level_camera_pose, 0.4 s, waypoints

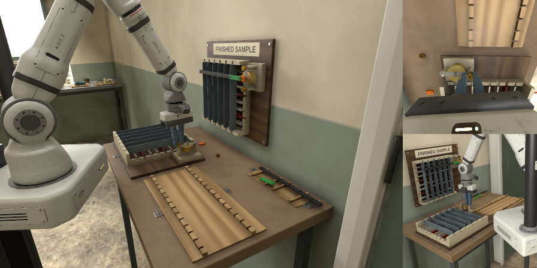R -97 346 866, 1 100 0, -83 0 -55, 14. Base. Camera 423, -1 34 94, 100 3 0
R476586466501600500417500445014 B500500500

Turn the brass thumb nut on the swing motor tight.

R476587466501600500415500447030
